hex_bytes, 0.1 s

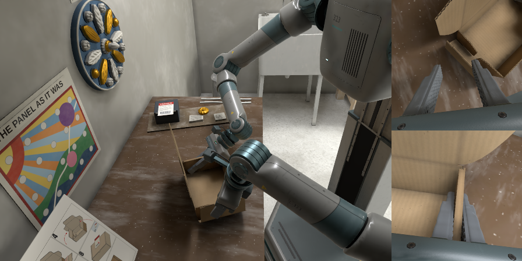R -100 795 788, -80 57 -19, -23 0 97, 9. L 1 656 499, -29 92 27, 38 -15 91, 52. Base. Camera 820, -6 61 79, 99 10 0

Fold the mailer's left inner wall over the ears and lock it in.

800800800800800800EFE7AB74A808804899697988800800800
